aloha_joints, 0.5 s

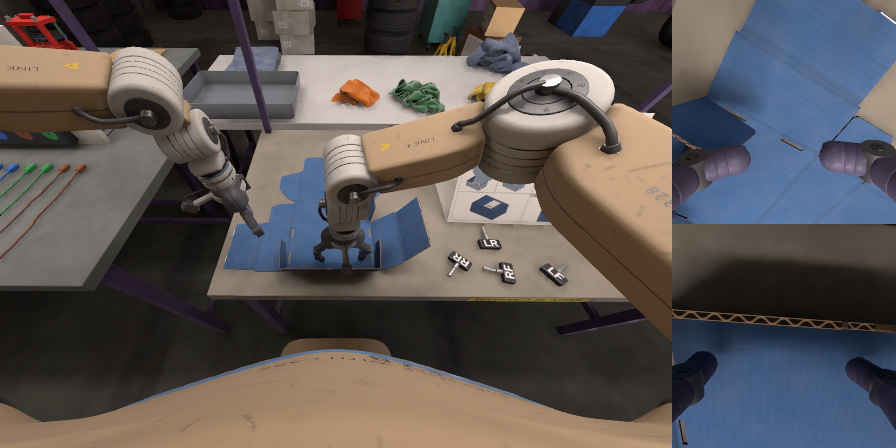R joints 96 -10 -113 86 -66 2 94, 350 -11 35, 7 2 -100, -4 100 1, 83, tips 0 -51 147, 0 48 147. L joints 106 29 -110 103 -67 11 18, 400 193 114, 2 -13 -99, 83 55 -6, 39, tips 0 28 130, 0 -27 130. Torso joints 492. Base. Head 0 55. Camera 94 2 550, 57 0 -82, 0 -100 0
[1.853, 0.511, -1.919, 1.795, -1.172, 0.190, 0.308, 0.31, 0.000, 0.028, 0.130, 0.000, -0.027, 0.130, 1.673, -0.178, -1.971, 1.497, -1.154, 0.037, 1.643, 0.65, 0.000, -0.051, 0.147, 0.000, 0.048, 0.147, 0.492, 0.000, 0.000, 0.000, 0.000, 0.959]

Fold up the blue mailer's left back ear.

[1.624, 0.334, -1.900, 1.068, -1.153, 0.316, 0.650, 0.32, 0.000, 0.029, 0.130, 0.000, -0.028, 0.131, 1.683, -0.249, -1.981, 1.316, -1.153, 0.120, 1.550, 0.88, 0.000, -0.064, 0.146, 0.000, 0.063, 0.146, 0.492, 0.000, 0.000, 0.000, 0.000, 0.958]
